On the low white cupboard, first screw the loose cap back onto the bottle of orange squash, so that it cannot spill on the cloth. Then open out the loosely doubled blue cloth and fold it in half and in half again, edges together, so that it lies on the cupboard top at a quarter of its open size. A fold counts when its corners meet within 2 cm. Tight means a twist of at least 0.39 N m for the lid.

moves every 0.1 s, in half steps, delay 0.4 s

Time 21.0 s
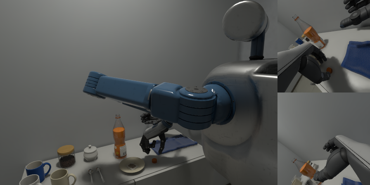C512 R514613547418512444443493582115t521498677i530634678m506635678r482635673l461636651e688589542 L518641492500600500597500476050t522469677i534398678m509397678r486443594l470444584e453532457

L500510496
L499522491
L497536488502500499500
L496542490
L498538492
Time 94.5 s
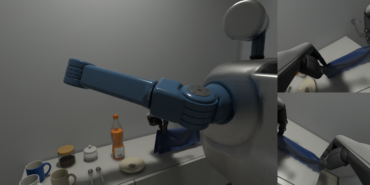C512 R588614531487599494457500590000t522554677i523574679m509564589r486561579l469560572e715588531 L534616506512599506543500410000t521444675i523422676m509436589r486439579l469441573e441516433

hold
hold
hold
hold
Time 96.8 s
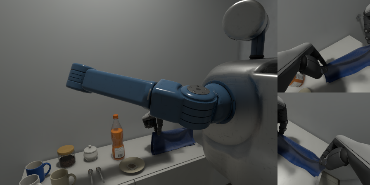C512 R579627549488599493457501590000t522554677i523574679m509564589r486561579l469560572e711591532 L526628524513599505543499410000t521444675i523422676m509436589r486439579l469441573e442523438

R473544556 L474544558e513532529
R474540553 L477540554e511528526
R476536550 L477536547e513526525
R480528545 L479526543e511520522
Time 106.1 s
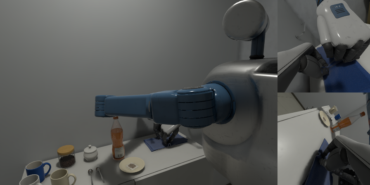C512 R545653540486594531409500459000t522556675i524578676m509564589r485561580l469559572e689587542 L537654561502600493409499459000t520451677i525428678m509438600r486443589l470444580e459560463

Lm500500496r499499496l500499497
Lm500499496l500499497
L499498498r500499498
Lt505467487i505528486m500500502r500500502l501501502
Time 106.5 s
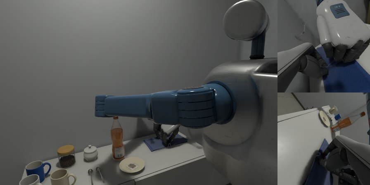C512 R545653540486594531409500459000t522556675i523578677m509564589r485561580l469559572e689587542 L537654561502600493409499459000t520451677i524428678m509438594r486442584l470442576e459560463

Lt503487495i501505496m500501508r500501506l501502507
L501498497t502502499i498488499m500500508r500501512l500501507
L501494497t502505500i498487499m500500509l500501504
L501492497t502506501i498489500m500500503r500500506l500501502
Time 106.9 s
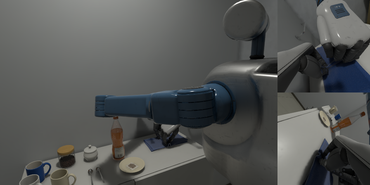C512 R545653540486594531409500459000t522556675i523578677m509564589r485561580l469559572e689587542 L537653561502600493409499459000t520450677i524427678m509437590r486441580l469441573e459560463

L501492497m500500503l500500502
Li499499501m500500503l500500502
L500496500t500498500i500499500m499500504l501501504
L500496500t500493499i500504499m499500501r500500499l501501502
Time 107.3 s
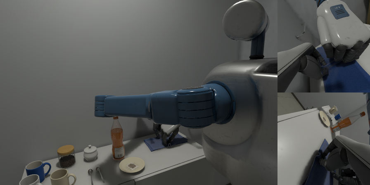C512 R545653540486594531409500459000t522556675i523578677m509564589r485561580l469559572e689587542 L537653561502600493409499459005t521452676i522415677m509438601r486443592l469443580e459560463

Lt500489498i501508498m500500496r500500496l501500497
L501498497t500490498i501508498
Lt501495499m500500495r500500496l501499496
Lt500498500i500501500m500500496r500500496l501499497
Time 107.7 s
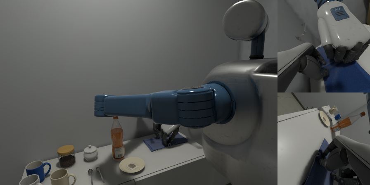C512 R545653540486594531409500459000t522556675i523578677m509564589r485561580l469559572e689587542 L537652561503600493409500459007t522453677i522412678m509438605r486443594l470444584e459560463

Lt500500499i500500501m500500496r500500496l500499497
Lt500499500m500500496r500499496l500499497
Lt499500500l500500499
Lt500500501i500499500m500500501r499498500l500500501
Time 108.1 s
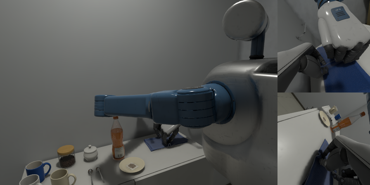C512 R545653540486594531409500459000t522556675i523578677m509564589r485561580l469559572e689587542 L537652561503600493409500459000t522446676i523417677m509438598r486443588l470443579e459560463

L502502499m500500503r499499502l501501503
L502508499m500501504r500500503l501501503
L503512498m500501504r500501503l501501503
L502510499r500501503
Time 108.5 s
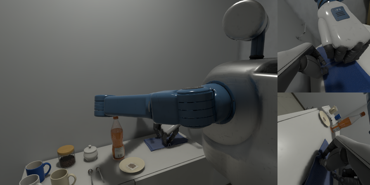C512 R545653540486594531409500459000t522556675i523578677m509564589r485561580l469559572e689587542 L537652561503600493409500459000t521447676i523417678m509437595r486442585l470442576e459560463

L502508499m500500502l500501502
L501506497m500500502r500500502
Ll500500501
Ll501500501
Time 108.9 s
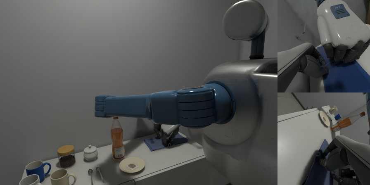C512 R545653540486594531409500459000t522556675i523578677m509564589r485561580l469559572e689587542 L537654562503600493409500459000t522447676i523416678m509439600r486443589l470444580e459561463

Lt500501500m499500501r500500501
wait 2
Lt500498500i500501500
Lt501488496i501511497m500499499r500500499l500500499
Lt502475490i503523491m500500496r500499496l500499497
Lt504464484i506534484m501500495r500500496l501499496
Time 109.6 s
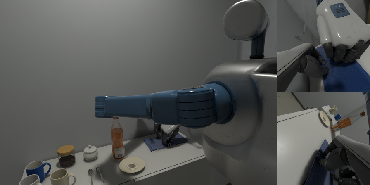C512 R545653540486594531409500459000t522556675i523578677m509564589r485561580l469559572e689587542 L537654562503600493409500459000t522447676i523417677m509439603r486443591l470444582e459561463

Lm500500496r500500496
Lm500500496r500499496l501499497
Lm500500496r500499496l500499497
Lt503465484i505533484m500500496r499499496l500499497
Lm500500496r499499496l500499497
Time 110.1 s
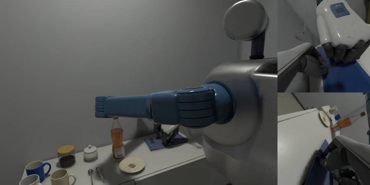C512 R545653540486594531409500459000t522556675i523578677m509564589r485561580l469559572e689587542 L537654562503600493409500459000t523444675i524420677m509438598r486442587l470443578e459561463

R502504499 L501502497m500499496l500499497
R502490499 L501488497m500499497r500498498l500499498
R501470497 L500468496m500498498r500498498
R497444495 L497444495i505534484
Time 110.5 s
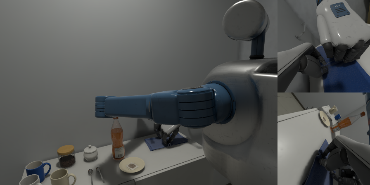C512 R545653540486594531409500459000t522556675i523578677m509564589r485561580l469559572e689587542 L537654562503600493409500459000t523443675i524420677m509438593r486441582l469442575e459561463

R490426492 L493424493e489464493
R481420488 L481418488m500500499e485460491
R472422484 L472420484e482464483
R466424483 L466426483t504465484e481468481
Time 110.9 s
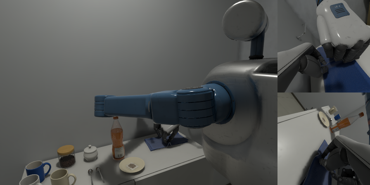C512 R544646540486594531409500459000t522556675i523578677m509564589r485561580l469559572e689585543 L537647561503600493409500459000t522443675i524420677m509436589r486439580l469441573e458558462

R465424484 L466424483
R466432483 L465428481
R466426486 L466426483
R472438484 L472436484e488474484
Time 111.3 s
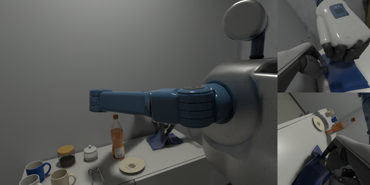C512 R540632538486594532409500459000t522556675i523578677m509564589r485561580l469559572e683578546 L532632559503600494409500459000t522443675i523420677m509436589r486439580l469441572e453549458

R480452486 L480452486e493480493
R489470493 L489470493e500492500
L498488497e506498506
Le505506509
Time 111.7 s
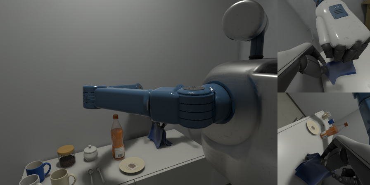C512 R533618535486594531409500459000t522556675i523578677m509564589r485561580l469559572e675573550 L525619556503600494409500459000t522443675i523420677m509436589r486439580l469441572e449543452

hold
hold
R502498496
hold
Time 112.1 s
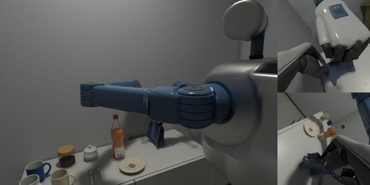C512 R531615534486594531409500459000t522556675i523578677m509564589r485561580l469559572e672571550 L523615555503600493409500459000t522443675i523420677m509436589r486439580l469441572e448541451

hold
R503498498
hold
hold
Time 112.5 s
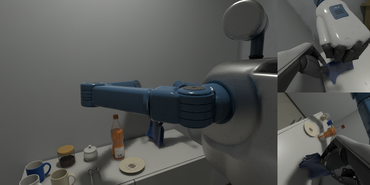C512 R531615534486594531409500459000t522556675i523578677m509564589r485561580l469559572e672571550 L523615555503600493409500459000t522443675i523420677m509436589r486439580l469441572e448541451

hold
hold
hold
hold
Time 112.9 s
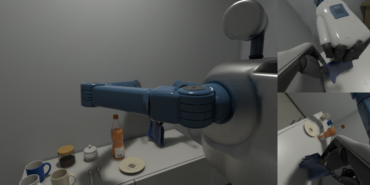C512 R531615534486594531409500459000t522556675i523578677m509564589r485561580l469559572e673571550 L523615555503600493409500459000t522443675i523420677m509436589r486439580l469441572e448541451

hold
hold
hold
hold
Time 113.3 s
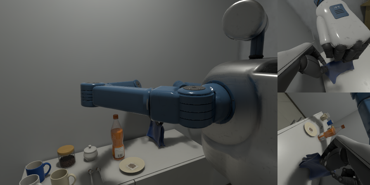C512 R531615534486594531409500459000t522556675i523578677m509564589r485561580l469559572e673571550 L523615555503600493409500459000t522443675i523420677m509436589r486439580l469441572e448541451

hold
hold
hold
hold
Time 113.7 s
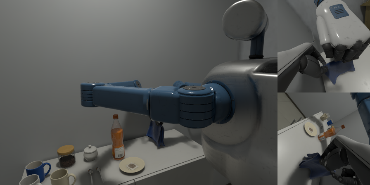C512 R531615534486594531409500459000t522556675i523578677m509564589r485561580l469559572e673571550 L523615555503600493409500459000t522443675i523420677m509436589r486439580l469441572e448541451

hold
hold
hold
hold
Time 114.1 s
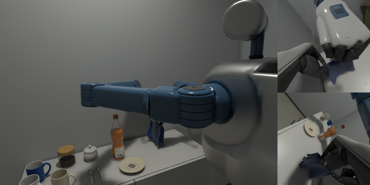C512 R531615534486594531409500459000t522556675i523578677m509564589r485561580l469559572e673571550 L523615555503600493409500459000t522443675i523420677m509436589r486439580l469441572e448541451

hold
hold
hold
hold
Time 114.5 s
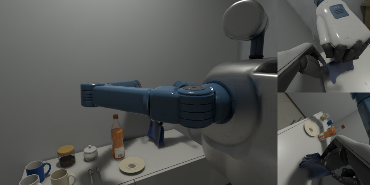C512 R531615534486594531409500459000t522556675i523578677m509564589r485561580l469559572e673571550 L523615555503600493409500459000t522443675i523420677m509436589r486439580l469441572e448541451

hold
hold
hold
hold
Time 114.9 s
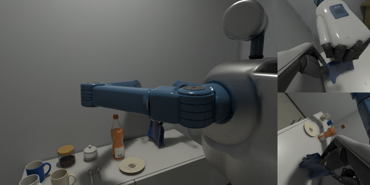C512 R531615534486594531409500459000t522556675i523578677m509564589r485561580l469559572e673571550 L523615555503600493409500459000t522443675i523420677m509436589r486439580l469441572e448541451

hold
R516506504 L516506504
R532516511 L534516510
R549528519 L551528518e530512542
R558534523e560510487 L560536525
R563540527e568508484 L565540526
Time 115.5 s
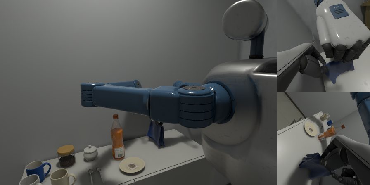C512 R532615534486594531409500459000t522556675i523578677m509564589r485561580l469559572e674571550 L524616556503600493409500459000t522443675i523420677m509436589r486439580l469441572e448542452

R562540525 L564540524
R563544523 L561542524
R561542524 L560540525
R560542525 L560540525
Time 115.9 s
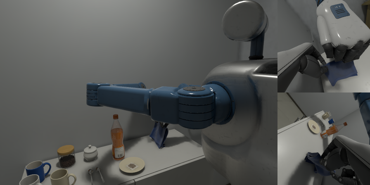C512 R543622539486594531409500459000t522556675i523578677m509564589r485561580l469559572e686573548 L535623561503600492409499459000t522443675i523420677m509436589r486439580l469441572e455544460

R560542525 L561542524e547528542
R560540525 L561542524e547524539
R560540525 L560540522
R556538522 L556536522
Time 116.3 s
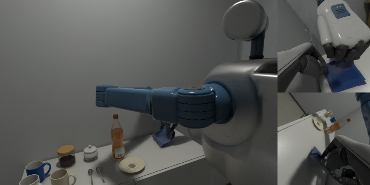C512 R555631545486594531409500459000t522556675i523578677m509564589r485561580l469559572e700575543 L548632566502600492409499459000t522443675i523420677m509436589r486439580l469441572e463549469

R552534520 L550534521
R544526518 L543528516
R536522513 L538522512e538520524
R530518510 L531514512e534516521
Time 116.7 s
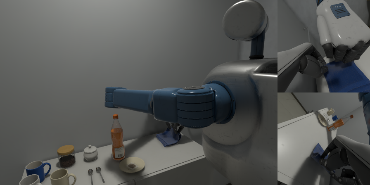C512 R568640550486594531409500459000t522556675i523578677m509564589r485561580l469559572e711576538 L560640571502600492409499459000t522443675i523420677m509436589r486439580l469441572e472554477

R527514509 L529512508e528512516
R516508504 L516508504
hold
hold
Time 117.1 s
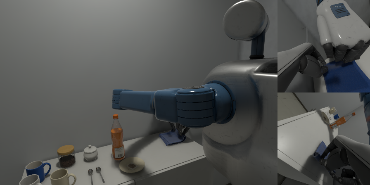C512 R577646554486594531409500459000t522556675i523578677m509564589r485561580l469559572e718575534 L569646576502600493409499459000t522443675i523420677m509436589r486439580l469441572e480557482

L498498497502500499500
R499498498
L501498497
hold
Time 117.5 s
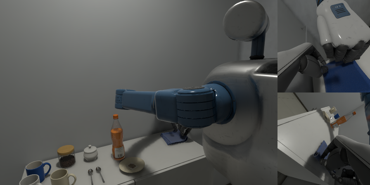C512 R578647555486594531409500459000t522556675i523578677m509564589r485561580l469559572e720576533 L570647576502600493409499459000t522443675i523420677m509436589r486439580l469441572e481557483

L498496497
hold
hold
L500498496
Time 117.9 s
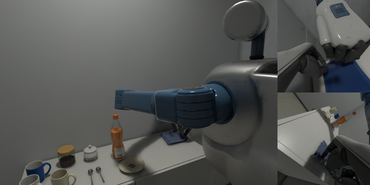C512 R578647555486594531409500459000t522556675i523578677m509564589r485561580l469559572e720575533 L571647576503600493409500459000t522443675i523420677m509436589r486439580l469441572e481558483

hold
R494490494 L493492493
R481480488e482492513 L479480489
R466468483e469496519 L466466483
R456458478500500500500e462496523 L456458478
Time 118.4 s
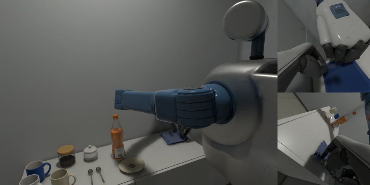C512 R578647555486594531409500459000t522556675i523578677m509564589r485561580l469559572e720576533 L570647576503600493409500459000t522443675i523420677m509436589r486439580l469441572e481558482

R451454474 L452454475
R450450476 L450452476
R450452476 L450452476
R451452478 L450452476e468478475
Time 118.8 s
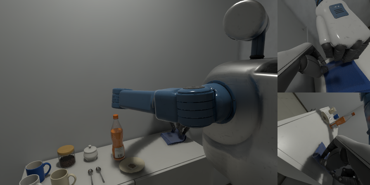C512 R573641552486594531409500459000t522556675i523578677m509564589r485561580l469559572e716574536 L565642573502600494409500459000t522443675i523420677m509436589r486439580l469441572e475554479

R452454475 L450452476e472480477
R449452475 L450454476e471480476
R451454474e446492523 L450454476e473482474
R451456474 L449456475
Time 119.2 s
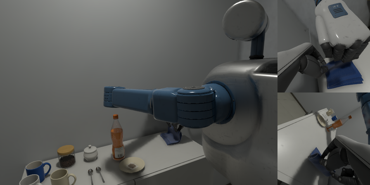C512 R563632548486594531409500459000t522556675i523578677m509564589r485561580l469559572e707573541 L555633569503600494409500459000t522443675i523420677m509436589r486439580l469441572e467549472

R449450477 L448452476
R447460474 L447462474
R450466476 L450466476
R459472478 L460472480e483490480
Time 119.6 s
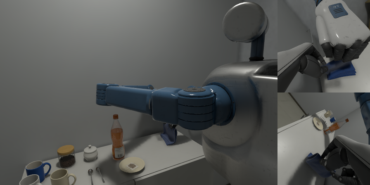C512 R551621543486594531409500459000t522556675i523578677m509564589r485561580l469559572e697571545 L543622564503600494409500459000t522443675i523420677m509436589r486439580l469441572e459544465

R473482486 L473482486
L489490493
hold
R503498498
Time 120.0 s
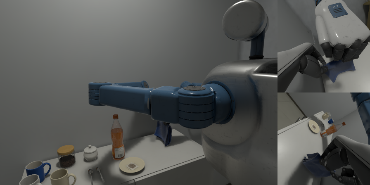C512 R543616539486594531409500459000t522556675i523578677m509564589r485561580l469559572e685570549 L534617560503600494409500459000t522443675i523420677m509436589r486439580l469441572e453542458

hold
hold
hold
hold
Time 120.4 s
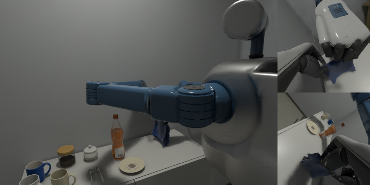C512 R541615538486594531409500459000t522556675i523578677m509564589r485561580l469559572e684569549 L533616559503600493409500459000t522443675i523420677m509436589r486439580l469441572e453541457

hold
hold
hold
hold
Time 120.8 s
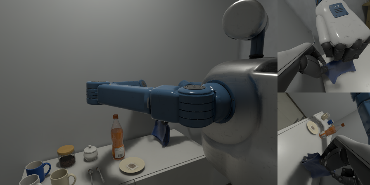C512 R541615538486594531409500459000t522556675i523578677m509564589r485561580l469559572e684569549 L533616559503600493409500459000t522443675i523420677m509436589r486439580l469441572e453541457

hold
hold
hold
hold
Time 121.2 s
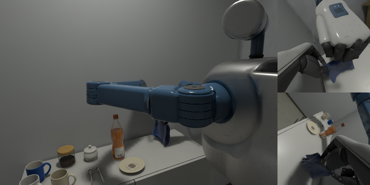C512 R541615538486594531409500459000t522556675i523578677m509564589r485561580l469559572e684569549 L533616559503600493409500459000t522443675i523420677m509436589r486439580l469441572e453541457

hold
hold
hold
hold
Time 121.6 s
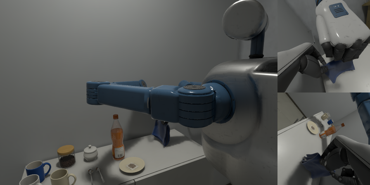C512 R541615538486594531409500459000t522556675i523578677m509564589r485561580l469559572e684569549 L533616559503600493409500459000t522443675i523420677m509436589r486439580l469441572e453541457

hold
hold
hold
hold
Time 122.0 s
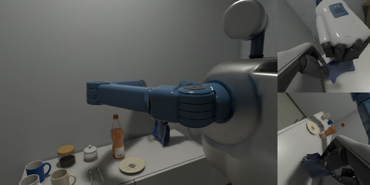C512 R541615538486594531409500459000t522556675i523578677m509564589r485561580l469559572e684569549 L533616559503600493409500459000t522443675i523420677m509436589r486439580l469441572e453541457

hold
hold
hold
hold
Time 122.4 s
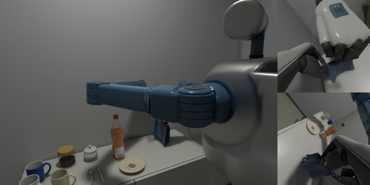C512 R541615538486594531409500459000t522556675i523578677m509564589r485561580l469559572e684569549 L533616559503600493409500459000t522443675i523420677m509436589r486439580l469441572e453541457

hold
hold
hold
R511516503 L511514503
R520534506 L520532506
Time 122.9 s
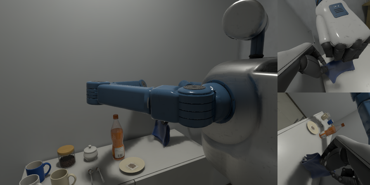C512 R541615538486594531409500459000t522556675i523578677m509564589r485561580l469559572e684569549 L533616559503600493409500459000t522443675i523420677m509436589r486439580l469441572e453541457

R532550511 L533550512
R537552515 L540554515e531528535
R545554517 L548552517
R550550521 L549548519
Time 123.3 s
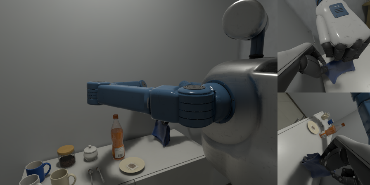C512 R543620539486594531409500459000t522556675i523578677m509564589r485561580l469559572e686571548 L535620561503600493409500459000t522443675i523420677m509436589r486439580l469441572e454543459

R554546519 L554544519
R554546519 L554546519
R552546520e545504482 L552546520e546528537
R550544521 L549546519
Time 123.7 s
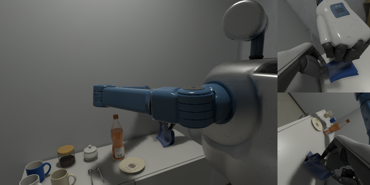C512 R553631544486594531409500459000t522556675i523578677m509564589r485561580l469559572e696575544 L545631565503600493409499459000t522443675i523420677m509436589r486439580l469441572e460548466

R544538518 L544536518
R533530512 L533528512
R518516506 L518514506
hold
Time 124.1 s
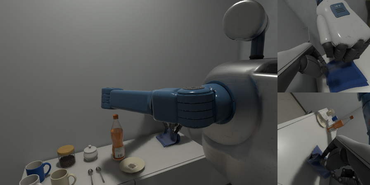C512 R562639548486594531409500459000t522556675i523578677m509564589r485561580l469559572e706576540 L554640569502600493409499459000t522443675i523420677m509436589r486439580l469441572e468553473

hold
hold
hold
hold
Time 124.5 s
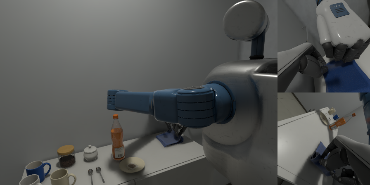C512 R567644550486594531409499459000t522556675i523578677m509564589r485561580l469559572e711577538 L559644571502600493409499459000t522443675i523420677m509436589r486439580l469441572e472556476

R499498498 L501498497
hold
R496498498
hold
